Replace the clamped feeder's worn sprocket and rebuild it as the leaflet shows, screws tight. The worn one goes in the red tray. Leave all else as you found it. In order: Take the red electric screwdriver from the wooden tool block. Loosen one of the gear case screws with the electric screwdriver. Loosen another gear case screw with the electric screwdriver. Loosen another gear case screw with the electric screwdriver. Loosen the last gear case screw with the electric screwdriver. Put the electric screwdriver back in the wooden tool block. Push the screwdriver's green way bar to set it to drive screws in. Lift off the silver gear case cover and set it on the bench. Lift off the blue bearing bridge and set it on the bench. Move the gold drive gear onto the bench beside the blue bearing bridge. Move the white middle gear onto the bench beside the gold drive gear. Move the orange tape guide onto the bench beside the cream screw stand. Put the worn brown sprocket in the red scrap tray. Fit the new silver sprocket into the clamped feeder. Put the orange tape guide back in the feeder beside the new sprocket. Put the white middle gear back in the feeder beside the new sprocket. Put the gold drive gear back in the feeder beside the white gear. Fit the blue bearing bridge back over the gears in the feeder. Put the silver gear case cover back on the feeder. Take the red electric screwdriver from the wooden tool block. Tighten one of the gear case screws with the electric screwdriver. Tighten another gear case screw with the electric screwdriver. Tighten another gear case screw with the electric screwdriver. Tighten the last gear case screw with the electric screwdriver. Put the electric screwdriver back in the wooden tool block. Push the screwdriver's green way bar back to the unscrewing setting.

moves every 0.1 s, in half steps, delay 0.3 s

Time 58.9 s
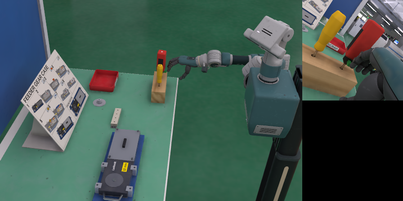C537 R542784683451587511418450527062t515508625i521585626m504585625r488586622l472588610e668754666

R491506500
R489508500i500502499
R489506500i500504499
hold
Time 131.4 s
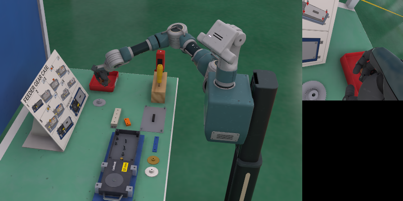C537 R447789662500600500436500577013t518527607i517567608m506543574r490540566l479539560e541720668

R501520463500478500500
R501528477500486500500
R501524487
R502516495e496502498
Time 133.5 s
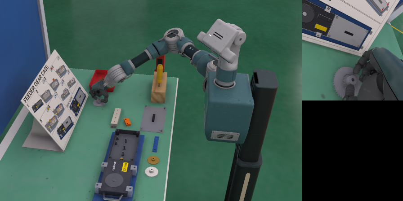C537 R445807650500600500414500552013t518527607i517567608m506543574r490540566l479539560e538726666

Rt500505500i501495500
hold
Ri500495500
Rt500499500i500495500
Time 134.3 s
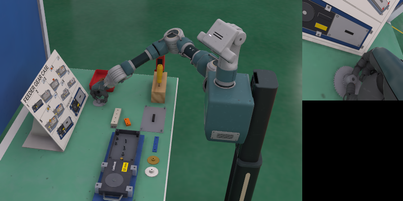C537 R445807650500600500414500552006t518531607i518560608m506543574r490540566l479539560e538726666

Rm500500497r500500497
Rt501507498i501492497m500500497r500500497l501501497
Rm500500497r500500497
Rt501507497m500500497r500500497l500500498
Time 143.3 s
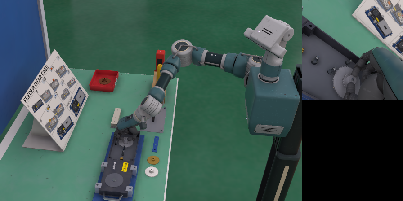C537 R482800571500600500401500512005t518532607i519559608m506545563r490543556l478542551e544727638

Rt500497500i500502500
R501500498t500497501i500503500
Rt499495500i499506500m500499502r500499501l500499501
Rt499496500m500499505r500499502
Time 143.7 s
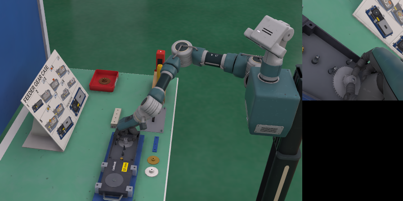C537 R482801571500600500401500512007t518531607i519560608m506545563r490543556l478542551e544727638

Rt499498499m500498507r500498506l501498505
Rt500501499m500499507r500499504l501499503
Rm500500506r500499507l501499506
Rr500499505l500499504
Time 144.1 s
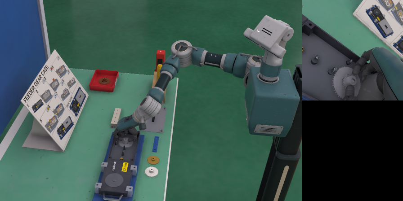C537 R482801571500600500401500512014t517526607i518566608m506544565r490542557l478541551e544727638

Rt500501500l500499504
Rm500500501
Rr500500501
R501498498
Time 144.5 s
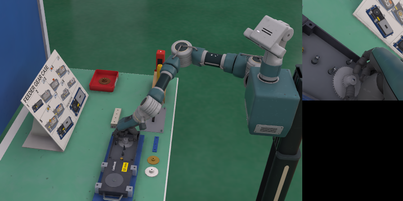C537 R482801571500600500401500512013t517527606i518567608m506543573r490541564l479539558e544727638

R501486498e496488500
R503474499
R502470501
R502472505500502500500t500497500i499503500
R503474514499510502500t499492501i498508500
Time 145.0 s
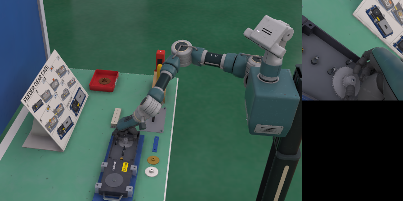C537 R482800571501600500401501512013t517527606i518567608m506543574r490540566l478539559e544726638

R504478521497520503500t498489501i498512500
R503486528496528505500t499491501i499509500
R503494534495532507500
R503498538493534506500t500498500
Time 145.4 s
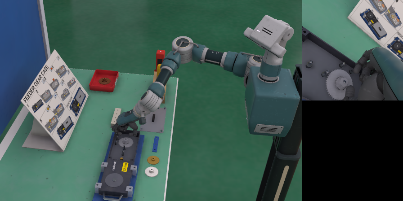C537 R482794573500600500401500515018t517524607i517570608m506543574r490540566l478539559e545723640

R504500541493536506500
R504500541494536504500
R502498540494534504500
R502498540495534507500
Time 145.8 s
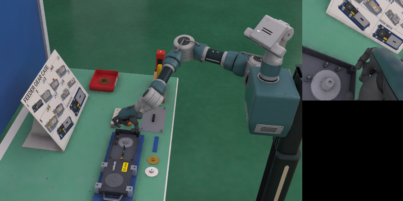C537 R482792580495600496407497537031t516515608i516579608m506543574r490540566l478539559e547723643

R504500541495536507500
R504500541494536504500
R503500538494534504500
R502500540493534506500
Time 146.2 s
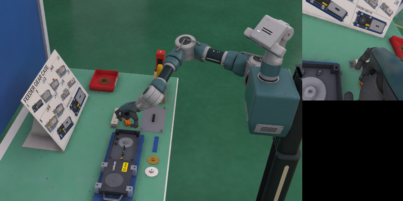C537 R482792589489599493421496561031t516515607i516579608m506543574r490540566l478539559e549724647

R502498540495534507500
R505498539495536507500
R504502537494536504500
R503508532494534504500
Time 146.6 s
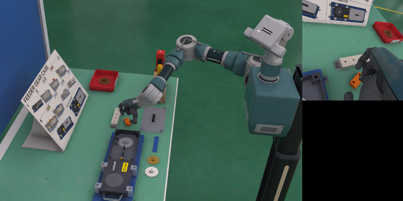C537 R482792598484598491440497580031t516515607i516579608m506543574r490540566l478539559e550726650

R504514526496528505500
R503526519497518503500
R501536512
R502534505
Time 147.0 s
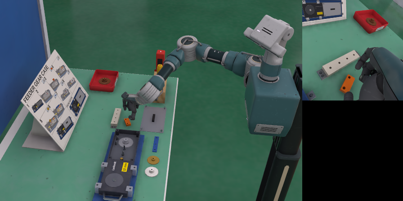C537 R482793607477597492463499593031t516515607i516579608m506543574r490540566l478539559e552728651

R502522501
R502510496
R502502496
hold
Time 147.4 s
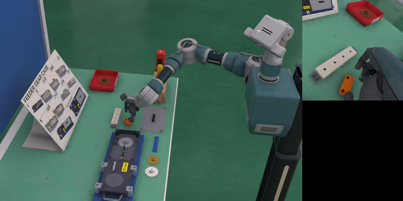C537 R482800610476597492471500596031t516515607i516579608m506543574r490540566l478539559e552732652

hold
R503512499
R503524497
R503530497
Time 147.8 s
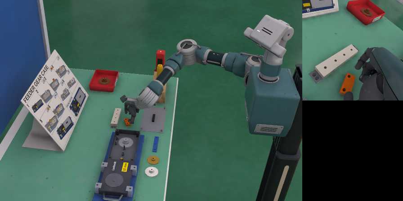C537 R482801610476597492470500595031t516515607i516579608m506543574r490540566l478539559e552733651

R504528500502500501500
R503522499
R503516497
hold
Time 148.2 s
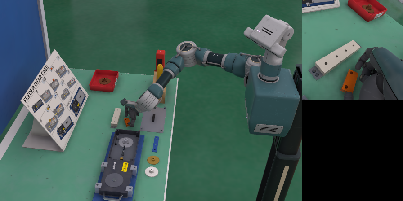C537 R483807610476597492470500596031t516515607i516579608m506543574r490540566l478539559e552735651

hold
R501498498
Rt501504499i501495500
hold
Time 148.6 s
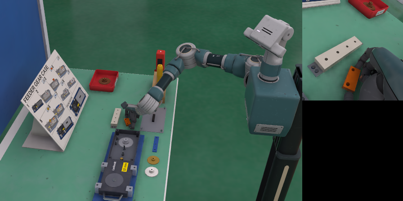C537 R483810610475597493470500595031t516515607i516579608m506543574r490540566l478539559e552737650

Rt500504499
Rt500502499i500499499
Rt500505499i500496498m500500499r500500499l500500499
Rt501508498i501492497m500500497r500500497l501500497
hold
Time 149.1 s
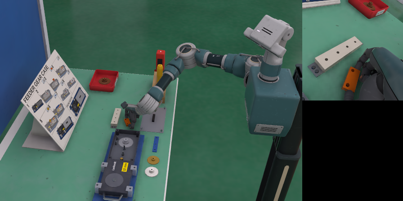C537 R483810610475597493470500595027t516518607i517576608m506543574r490540566l478539559e552737650

Rt500508499i501492498m500500497r500500497l501501497
Rm500500497r500500497l501501497
Rm500500497
Ri501492498m500500497r500500497l500500498
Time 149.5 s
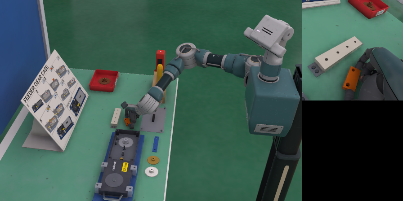C537 R483810610475597493470500595025t517519606i516575607m506543571r490540563l479539557e552737650

R501494498
R501488498m500500497r500501497l500500498
R503480499
R503476497t501508498m500500497l500501498
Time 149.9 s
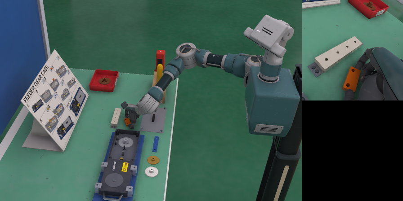C537 R483810610475597493470500595025t516519607i516575607m506544567r490540560l479540554e552737650

R503470497m500501498r499501498
R501466498
R501464498
R502464496m500501499r500502499l500501500
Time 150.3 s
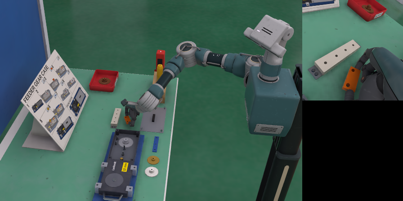C537 R483805610475597493470500595025t516519607i516575607m506544564r491541557l479540552e552735651

R501462492
R500466485500504500500
R494474463500510500500
R489486436500520500500
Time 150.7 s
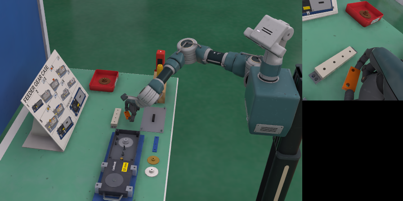C537 R483798610475597493470500595026t516519607i516575607m506545563r490543556l478541551e552731652

R482494411502526501500
R480498395502530501500
R479498393500532500500
R481498398500532500500
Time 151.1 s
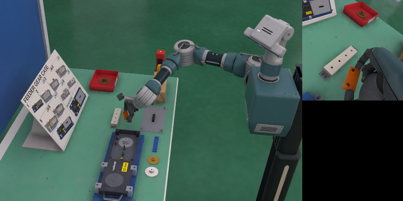C537 R481793600475597495481500598026t516519607i516575607m506545563r490543556l478542551e548730645

R486500413501526503500
R490504437501520503500
R494508463500512500500
R498512480500506500500
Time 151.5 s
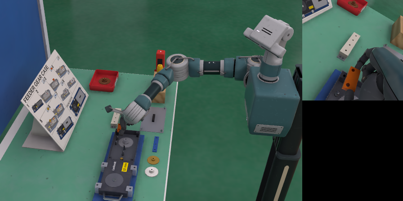C537 R476793578475597502504499600026t516519607i516575607m506545563r490543556l478542551e538733618

R500512491
hold
hold
R503498499
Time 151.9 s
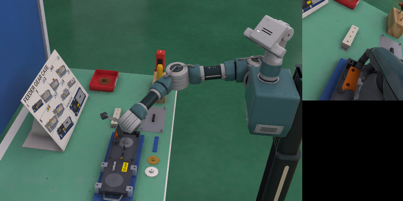C537 R474795571475597504512499599026t516519607i516575607m506545563r490543556l478542551e537735604

hold
R501500498
R501504498497500501500
R501508498
R501508498
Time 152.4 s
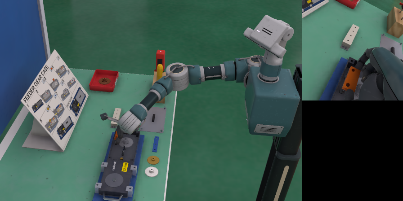C537 R474796571474597504512499599026t516519607i516575607m506545563r490543556l478542551e537736604

R502508496
R503508497
R503508499
R502508501
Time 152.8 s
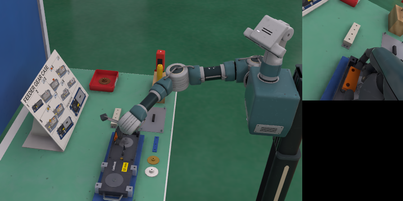C537 R474798571474596503512500599026t516519607i516575607m506545563r490543556l478542551e537737604

R503508499
R503506499
R503504499
hold
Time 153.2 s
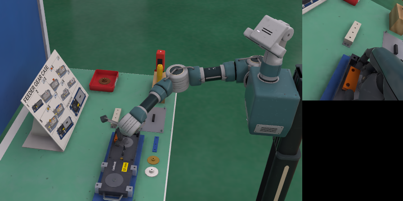C537 R474800571474596503512500599026t516519607i516575607m506545563r490543556l478542551e538738603

hold
hold
R500504500
R500510500
R501510498
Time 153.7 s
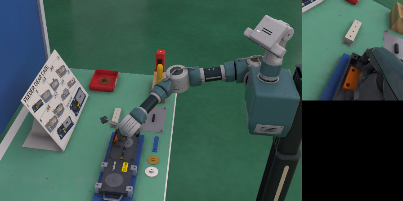C537 R474801571474596503512500599026t516519607i516575607m506545563r490543556l478542551e538738603

R501506498t500506499i501494499
Rt500502500i500498500
Rt500499500i500501500
Rt499499500i500501500
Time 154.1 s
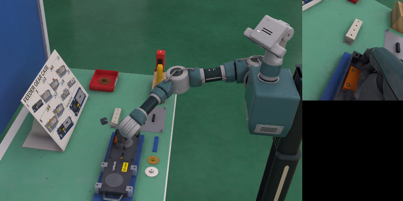C537 R474802570474596503512500599026t516519606i516575607m506545563r490543556l478542551e538739602

Rt499498501i500502500
Rt500498501
Rt500498501i500502500
Rm500500501r500499501l500500501
Rt500499500
hold
Ri499500501
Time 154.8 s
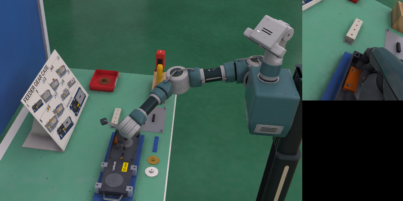C537 R473803570474596503512500599031t515516608i516578608m506545563r490543556l478542551e538739602

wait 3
R503486499
R503474499
R503468499m500499504r500499502l501498502
R505468498t501502499i501498499m500498511r500498509l501497508
R509470493501498498500t501508499i501492499r500498509
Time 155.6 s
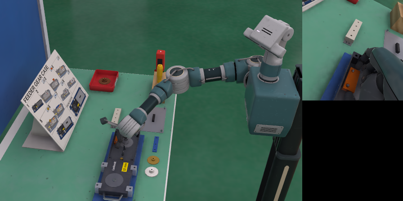C537 R473801570474596503512500599032t515515608i516578609m506545564r490542557l478542552e538739602

R512474488501492498500t502511499i502489499
R519480482502480496500t500503499i500499499
R525488478504468495500t500502499i500499499m500500499r500500499l500501499
R526494474504464495500t500499500i500497500m499500500r499500500l501500500
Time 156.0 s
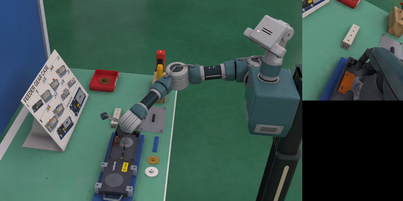C537 R474794570474597503511500599024t516520607i516574608m506543574r490540565l479539559e537735604

R528496471504464495500i500496500m499500500r500500501
R531498470504464495500t501503501i501496501m500500501r500500501l500500501
R531500470504464495500t500501500i500499500
R531500470505464493500t500504499i500496499m501500498r500500498l500500498
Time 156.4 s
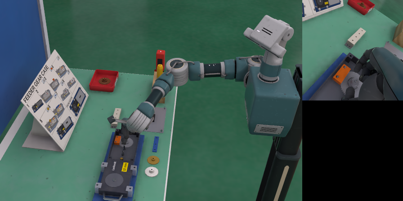C537 R479792565477597500487497599018t517523606i517569607m506543574r490540566l479539559e537732607

R531498468505464493500t500502500i500499500m500501500r500500499l500500499
R531498468504464495500t500502499i500497499m500500499
R531500470504464495500t500501500i500501500m500500501r500500501l500500501
R530500472504464495500i500501500
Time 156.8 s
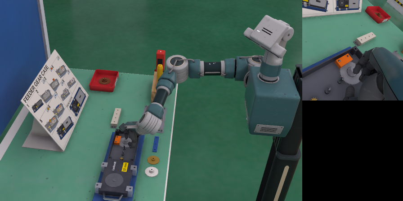C537 R486792558482598497461495592014t517526606i517566607m506543573r490540565l479539559e537730610

R531498470504464495500i500501501
R531500468504464495500
R531500468505464493500
R531498470505464493500e500496504
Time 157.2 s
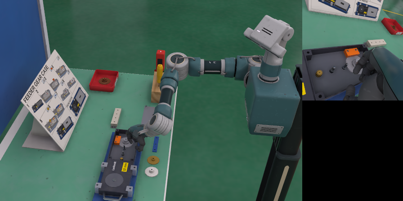C537 R492792552486599496437494577012t517528606i517566607m506543574r490540566l478539560e537728611

R531498470502464495500e500496504
R531500468502464495500e500494504
R531500468504464495500e500492500
R531500468504462495500e500494500
